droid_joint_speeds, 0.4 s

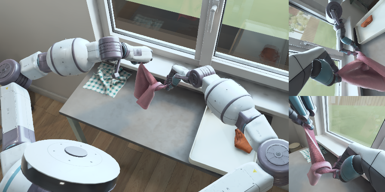R joints 138 42 -108 97 111 -37 28, 790 -17 238, -23 41 -88, 88 48 0, 0, tips 21 49 154, 32 65 156, 5 64 154. L joints 129 47 -75 114 66 -71 2, 773 113 378, 48 27 -83, -55 84 -4, 0, tips 22 -48 154, 28 -68 156, 9 -56 79. Torso joints 367. Base. Camera -32 -322 1315, 53 29 -80, 42 -91 -4

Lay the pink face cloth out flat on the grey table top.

[-0.24, 0.02, 0.14, 0.03, 0.20, 0.14, -0.09, 1.00, -0.002, -0.023, 0.005, 0.001, 0.020, 0.008, -0.001, 0.016, 0.003, 0.07, 0.08, -0.01, 0.19, -0.01, 0.06, -0.27, 1.00, 0.000, 0.000, 0.000, 0.000, 0.000, 0.000, 0.000, 0.000, 0.000, 0.004, 0.000, 0.000, 0.000]
